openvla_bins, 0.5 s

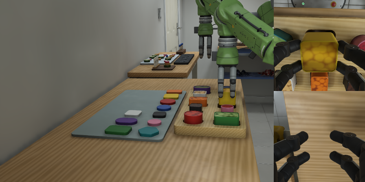R 329 -175 1474, 5 97 24, -27 25 -93, 31, tips 18 -24 147, 18 24 146, -18 24 146, -18 -24 146. L 300 1 1024, 5 97 24, -28 25 -93, 49, tips 19 32 146, 18 -33 146, -18 -32 146, -18 32 146. Base. Camera 342, -5 -97 -24

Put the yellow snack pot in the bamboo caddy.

128 128 128 128 128 128 65 128 128 128 128 128 128 128 128 128 128 128 128 128 144 131 127 133 128 72 128 139 130 128 111 132 128 113 132 128 143 131 128 128 128
